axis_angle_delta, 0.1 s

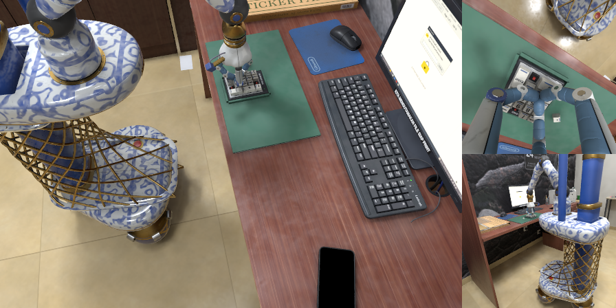R 505 -21 788, -1 -1 -100, -15 99 0, 3, tips 0 -9 133, 9 5 133, -8 5 133. Base. Camera 484 -822 1672, -1 52 -85, 100 -5 -4

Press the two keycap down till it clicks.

position: 0.0 0.0 -0.6; gripper: 0.0; thumb: 0.0 0.5 0.0; index: -0.4 -0.3 0.0; middle: 0.5 -0.3 0.0
base: 0.0 0.0 0.0
